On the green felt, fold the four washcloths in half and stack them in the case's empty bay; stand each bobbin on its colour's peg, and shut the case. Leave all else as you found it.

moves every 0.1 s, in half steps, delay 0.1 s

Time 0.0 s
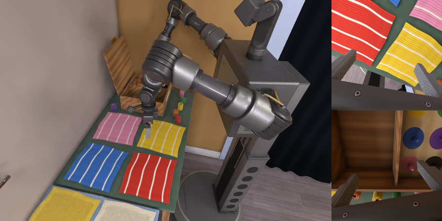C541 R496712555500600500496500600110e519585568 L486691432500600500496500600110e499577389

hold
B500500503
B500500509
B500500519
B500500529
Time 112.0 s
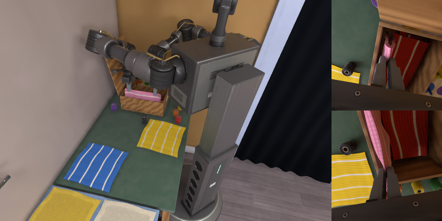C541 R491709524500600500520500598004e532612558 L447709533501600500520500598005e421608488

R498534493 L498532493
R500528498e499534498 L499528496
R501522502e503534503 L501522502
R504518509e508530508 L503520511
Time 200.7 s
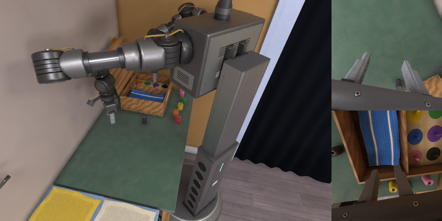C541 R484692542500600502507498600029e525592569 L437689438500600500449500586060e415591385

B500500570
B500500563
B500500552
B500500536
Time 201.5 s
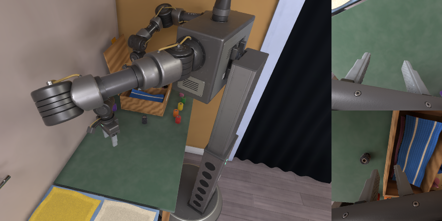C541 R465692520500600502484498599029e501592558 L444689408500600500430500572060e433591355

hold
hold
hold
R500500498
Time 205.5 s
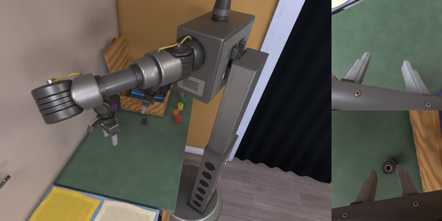C541 R473722499475597506521500598043e560677521 L444689408500600500430500572060e432591356

R500538500
R500534500
R502532500e503500495
R502532500e504500493
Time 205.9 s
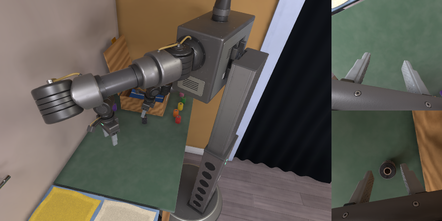C541 R473729499475597506521500598051e561677522 L444689408500600500430500572060e432591356

R502532500e501500494
R500530500500500500500e496500501
R500528500
R500524500
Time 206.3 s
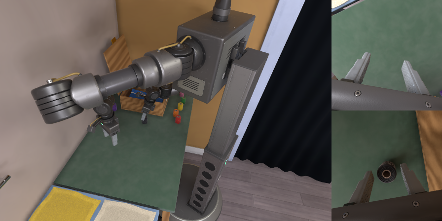C541 R474736499475597506521500598051e561677521 L444689408500600500430500572060e432591356

R500518500
hold
hold
R500500500
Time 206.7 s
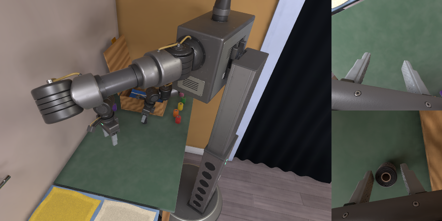C541 R473739499475597506521500598051e560677521 L444689408500600500430500572060e432591356

hold
hold
R500500500500500500477
hold
hold
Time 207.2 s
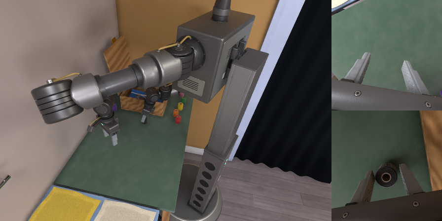C541 R473739499475597505521500598037e560677521 L444689408500600500430500572060e432591356

hold
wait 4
Re496498507
Re489496520
Re482492531
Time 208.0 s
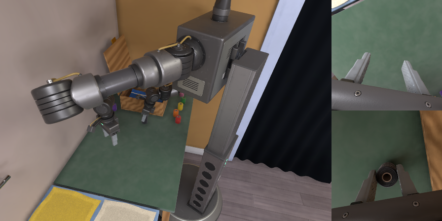C541 R473739499475597506521500598037e559676523 L444689408500600500430500572060e432591356

Re477490534
Re473488533
Re470486532
Re465482533
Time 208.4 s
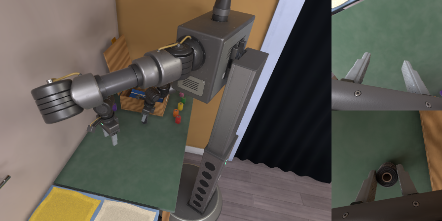C541 R473739499475597506521500598037e555674530 L444689408500600500430500572060e432591356

Re463480534
Re456476535
Re454472534
Re451466533
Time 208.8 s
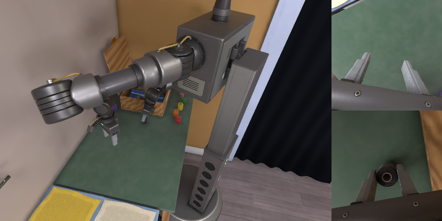C541 R473739499475597506521500598037e547670537 L444689408500600500430500572060e432591356

Re447462532
Re443460531
Re441456529
Re440452524
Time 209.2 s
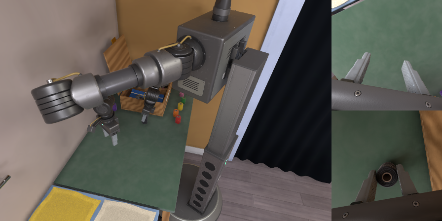C541 R473739499474597506521500598037e536662543 L444689408500600500430500572060e432591356

Re439448522
R500498500e438444518
Re437442511
Re439440505
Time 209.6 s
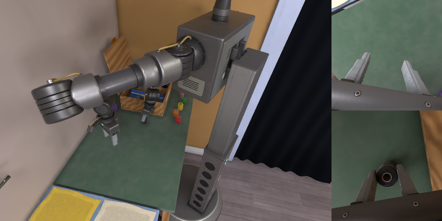C541 R474739499475597506521500598037e525652546 L444689408500600500430500572060e432591356

R500490500e453452505
R500474500e471466507
R500458500
R500446500
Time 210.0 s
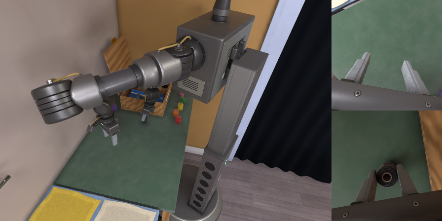C541 R473736499475597506521500598037e518644548 L443689408500600500430500572060e432591356

R501434502
R502420507e479462519
R503408513e473448524
R505400520e462424530
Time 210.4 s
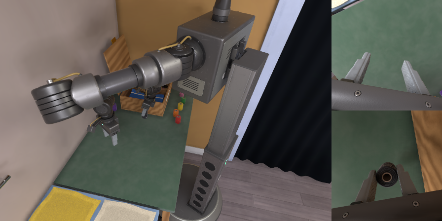C541 R474722500474597505521500598037e515638552 L444689408500600500430500572060e432591356

R508410527e461412534
R512426534e464406536
R516454543e482420541
R520476554e503446548
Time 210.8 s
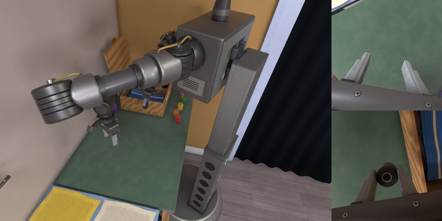C541 R475706505474596506521500598037e509622559 L444689408500600500430500572060e432591356

R524492568e527472564
R529496583
R534494597
R536496604
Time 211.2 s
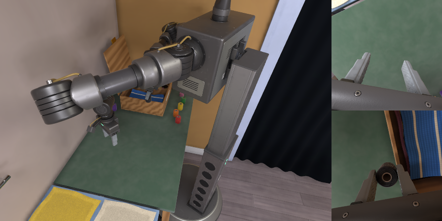C541 R480704519475597506521500598037e516617572 L443689408500600500430500572060e432591356

R538496604
R539498600
R536500595
R535502591
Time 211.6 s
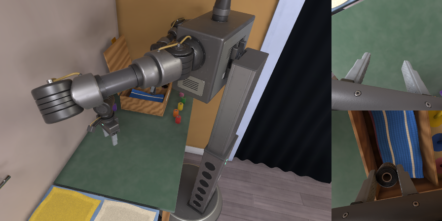C541 R487704538475597505521500598037e532615588 L444689408500600500430500572060e432591356

R535502591
R501500502500498500500 L503498505
hold
hold
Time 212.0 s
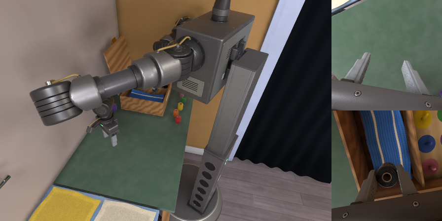C541 R488704542475597505521500598037e534615589 L443689408501600500430500572060e432591356

hold
hold
R497500489500496500500
R492498473500492500500
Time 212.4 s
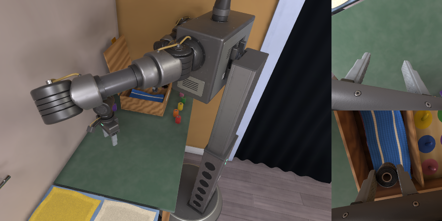C541 R488704542475597505520500598037e534615589 L443689408500600500430500572060e432591356

R488498458500488500500 L502498500
R484496449500486500500
R481498442500486500500
R481498442500486500500
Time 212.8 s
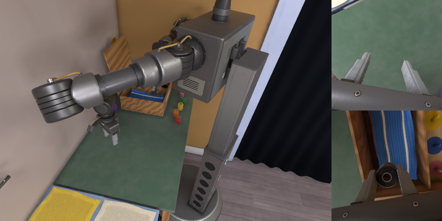C541 R486703534474597503512500599037e527616584 L444689409500600500430500572060e432591356

R482500438500486500500
R479500435500484500500e454502454
R475502426500482502500e451504447
R470504421500480502500
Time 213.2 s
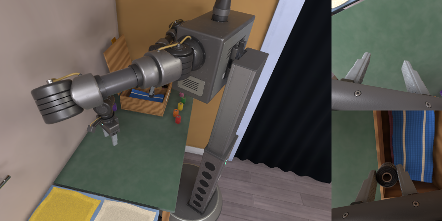C541 R482703522474597501502500600037e519617575 L444689408500600500430500572060e432591356

R471506419500482500500 L498500500
R472506423500482500500
R477508435500482500500 L500500502
R482510446500482500500
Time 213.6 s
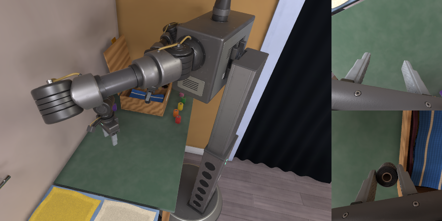C541 R477705507474597497490500599037e511620564 L443689408500600500430500572060e432591356

R489516462500488500500
R492524473500492502500
R495538480
R495548480500496500500e501526478
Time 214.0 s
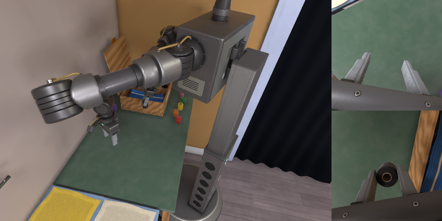C541 R474708500474597495482500598037e510623559 L443689409500600500430500572060e432591356

R496556484500496500500e503528478
R497558487500496500500
R498558491500496500500
R500550494500496500500
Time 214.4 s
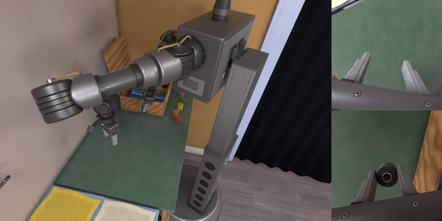C541 R473718497475597495480500598037e510628555 L443689408500600500430500572060e432591356

R500544498
R500542498
R500540500
R502540500
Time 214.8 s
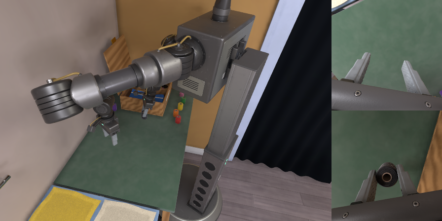C541 R473728496475597495478500598037e513635552 L443689409500600500430500572060e432591356

R500536500
R500532500e504512491
R500526500
R501522502
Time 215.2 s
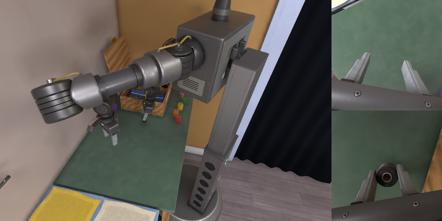C541 R473735496475597495478500598037e514637550 L443689409500600500430500572060e432591356

R500516500
R500512500
R500508498
R502506499
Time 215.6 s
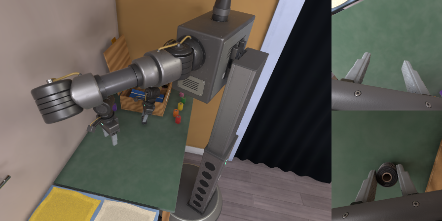C541 R473738496475597495478500598037e515639549 L443689409500600500430500572060e432591356

hold
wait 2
R500500502500500500513
hold
hold
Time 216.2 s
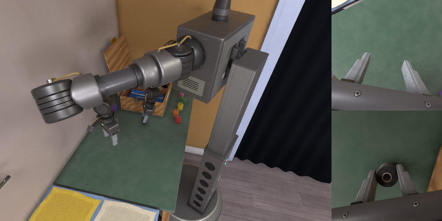C541 R473739496475597495478500598037e515639549 L443689409500600500430500572060e432591356

hold
hold
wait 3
R502488499
R502478499
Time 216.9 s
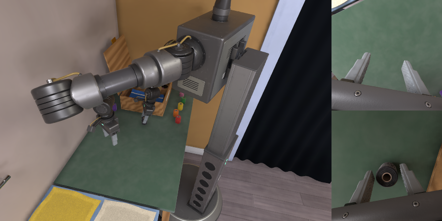C541 R473738496475597495478500598050e515639549 L443689409500600500430500572060e432591356

R502466500
R504464501
R504460501e492478517
R504460501e490476516
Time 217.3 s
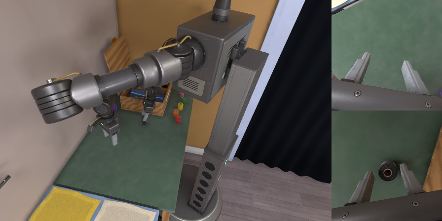C541 R474731496475597495478500598050e514636552 L443689409500600500430500572060e432591356

R504458501499504506500e495480519
R504456499497508512500
R504454499498512516500
R504454501498512516500
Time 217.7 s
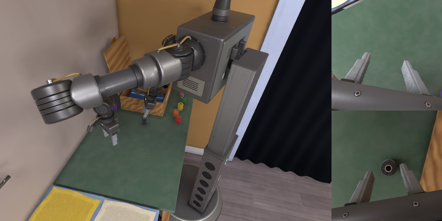C541 R474723496468595495482500598050e514633556 L443689409500600500430500572060e432591356

R504454501498512516500
R504454501498510516500
R504456499498512516500e501490511
R504460499499512514500
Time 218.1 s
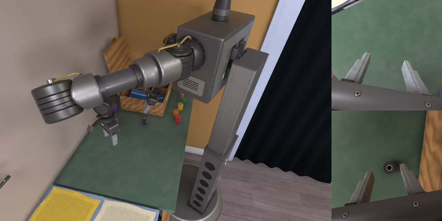C541 R475714496458591496490500599050e515632559 L443689409500600500430500572060e432591356

R502466500499512514500
R502472500499510514500
R500484500498506510500
R500492500
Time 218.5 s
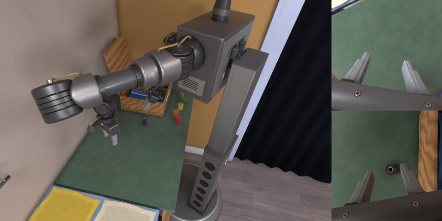C541 R476709496450587498497500600050e516632560 L443689408500600500430500572060e432591356

hold
hold
hold
R500500498
R502498490498500501500
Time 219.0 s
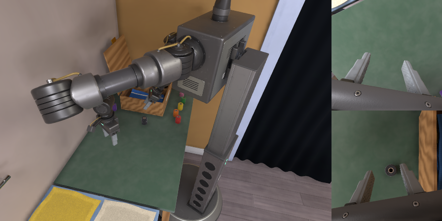C541 R476708496450587498497501600050e516632561 L443689408500600500430500572060e432591356

R506496477494498500500e505514495
R509494457490496500500e512526493
R511490441484492498500e521536491
R511482424480492499500e528546488
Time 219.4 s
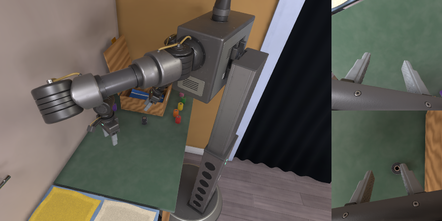C541 R477707489450586491494507600050e518636559 L443689409500600500430500572060e432591356

R511474414475490502500e536556486
R509464405470490503500e544564482
R507454407468492506500e554570480
R501444414465494508500e562574474
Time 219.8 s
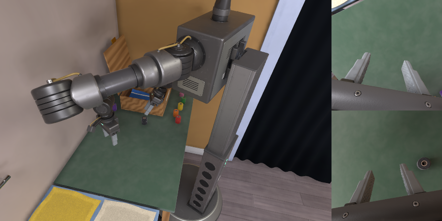C541 R478701472450583473488525596050e525647556 L443689409500600500430500572060e432591356

R494436424464496512500e573578471
R485430445466500514500e583580465
R479428468467504517500e594578461
R475430494471510518500e604576456
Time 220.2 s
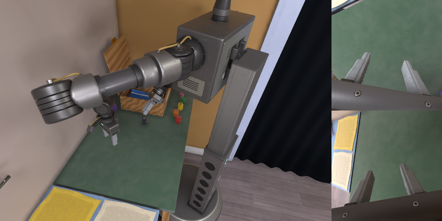C541 R476688460445570455485545588050e540662549 L443689409500600500430500572060e432591356

R473438524476516521500e613570452
R474452553481522520500e622566448
R479470583487526519500e629558445
R490486609494530517500e632546442
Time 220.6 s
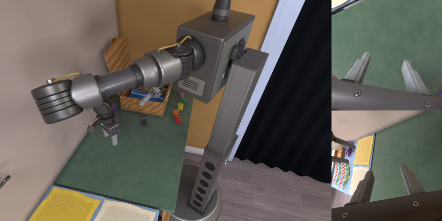C541 R471679468431556454489555583050e561674540 L443689408500600500430500572060e432591356

R505506631503532513500e637536439
R522524644510534509500e637524437
R543540653517534504500e635514437
R564550658523534499500e635504437
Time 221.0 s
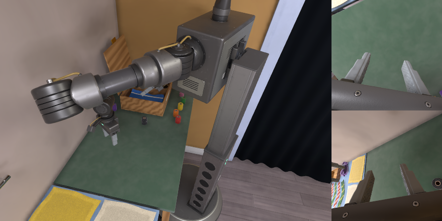C541 R474682494420553472503550586050e587679530 L443689409500600500430500572060e432591356

R582558660526534494500e631494438
R598558654530530489500e622486440
R611556643532526485500e613478443
R618550630533522483500e604474447
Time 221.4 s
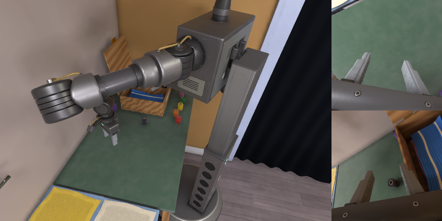C541 R492693523421561498523533592050e610677520 L443689409500600500430500572060e432591356

R618542616531520481500e593470451
R615536603530516481500e581468456
R604528586526512480500e567470461
R592520570523510483500e554474466
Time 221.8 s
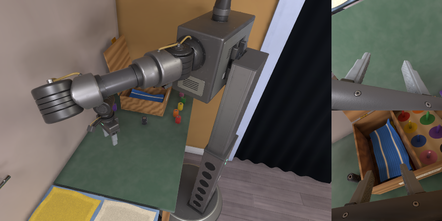C541 R514700543429568518535512593050e627671514 L444689409500600500430500572060e432591356

R575512556518508486500e542478471
R558508539513506489500e530482479
R537504526510504492500e518488484
R519502513505502495500e509494490
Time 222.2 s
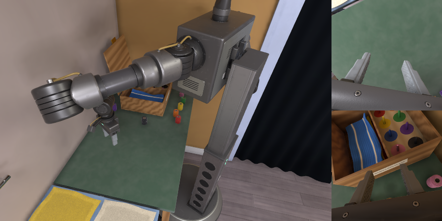C541 R526702552436571528539499592050e634667510 L444689409500600500430500572060e432591356

hold
hold
hold
hold
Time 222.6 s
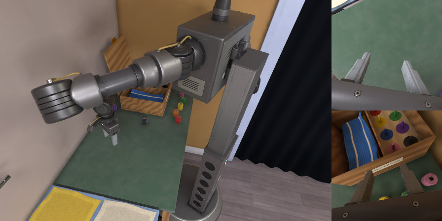C541 R526702553436572529539498592050e634667509 L443689409500600500430500572060e432591356

L504502501
L518514502
L535528507500500500497
L545538509
L547540510
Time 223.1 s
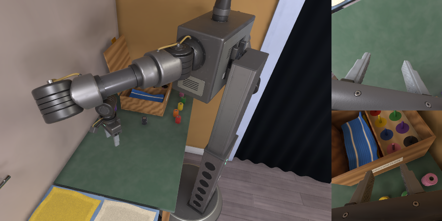C541 R526702552436572529539498592050e634667509 L448693409500600500430500572060e430594359

L548538508500502500500
L548538508
L548538508
L545538509
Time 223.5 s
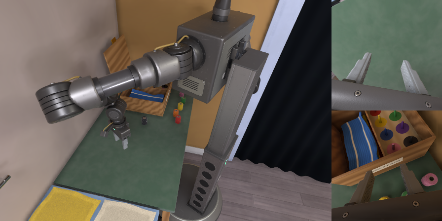C541 R526702553436572529539498592050e634667509 L457700411500600500431500572057e428601366

L545538509
L548540508500500500497
L547540510
L547540510
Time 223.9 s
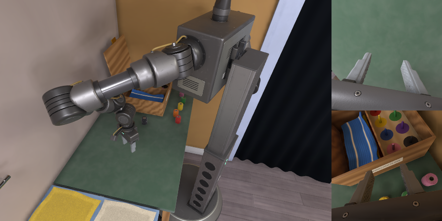C541 R526702553436572529539498592050e634667509 L465708413500600500431500572056e427610372

L545538509
L544536507
L530524505
hold
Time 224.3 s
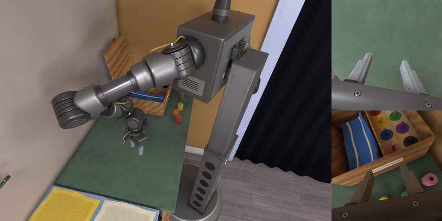C541 R526702553436572528539498592050e634667509 L474715414500600500431500572054e428619378

hold
hold
hold
L500500500500502500500 B500500495
B500500484
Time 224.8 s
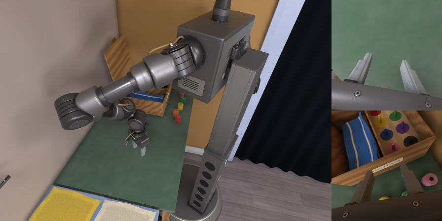C541 R526702553436572529539498592050e634667509 L475716414500600500431500572054e428619378

B500500471
L499498504 B500500459
B500500449
R502500500 B500500439
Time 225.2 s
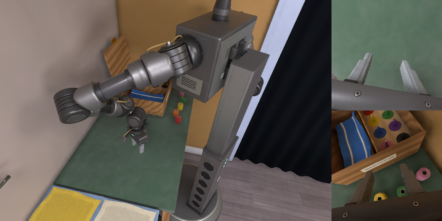C541 R535702555439572534547498588050e639667501 L472716422500600500438500579054e421619393

B500500432
R502500500 L500500500 B500500424
R502500500 B500500420
B500500418
